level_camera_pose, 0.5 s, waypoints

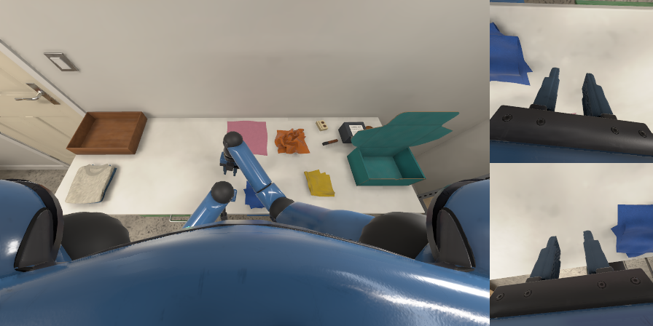R -73 745 332, -12 98 -15, 99 10 -14, 36. L -89 747 214, -7 97 23, -98 -11 14, 36. Base. Head 0 63. Camera 847, 0 89 46, 100 0 0
R482686333488598485599510486036 L478687304493597523402489514036 B500500500 E500500

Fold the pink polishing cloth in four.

R496680355488599495584507445033 L477680326502599516416493554036
